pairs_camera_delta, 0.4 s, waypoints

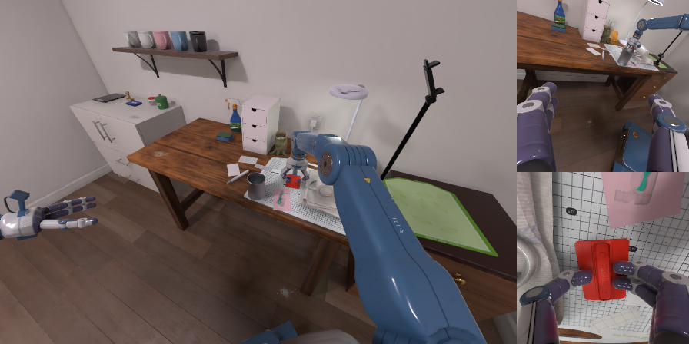R 171 46 851, 0 75 66, -97 -15 17, 26, tips 0 -23 129, 12 21 130, -12 20 131. L -496 115 513, 72 -9 68, 68 22 -70, 126, tips 0 75 145, 12 -74 147, -12 -74 147. Camera 583, 1 -77 -64

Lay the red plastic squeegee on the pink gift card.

R: position x=+0 y=+0 z=+0 grip=-12 thumb thumb_x=+0 thumb_y=+5 thumb_z=+0 index index_x=+0 index_y=-8 index_z=+0 middle middle_x=+0 middle_y=-8 middle_z=+0 | L: position x=+0 y=+0 z=+0 rotation rx=+0.1 ry=+0.1 rz=+0.0
